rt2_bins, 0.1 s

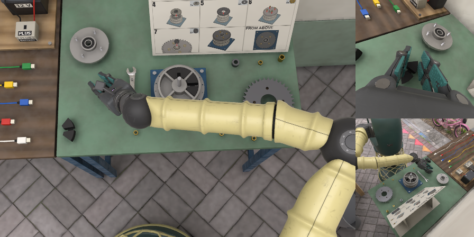R 609 312 48, 33 70 -64, 90 -43 -1, 27. Camera 310 -22 1115, 25 8 -97, 31 -95 0

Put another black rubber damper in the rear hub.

0 128 128 131 128 128 128 255
